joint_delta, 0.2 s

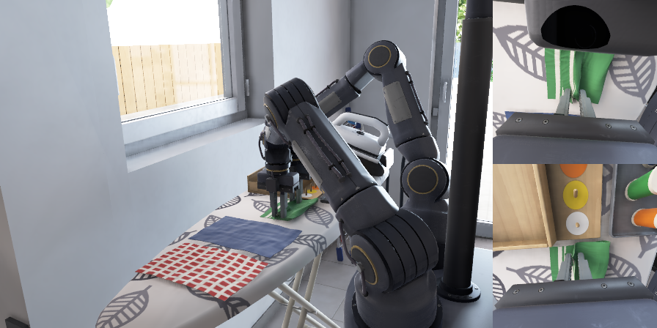R joints 6 25 0 103 -26 54 -80, 450 -277 937, 0 0 -100, -100 -1 0, 12. L joints -38 60 10 70 -25 67 -33, 448 -154 936, 0 0 -100, -100 0 0, 17. Torso joints 511. Base. Camera -66 877 1399, 49 -83 -26, -86 -50 -5

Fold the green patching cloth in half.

R500504501492501504499509 L501505500489500506496505 B500500500
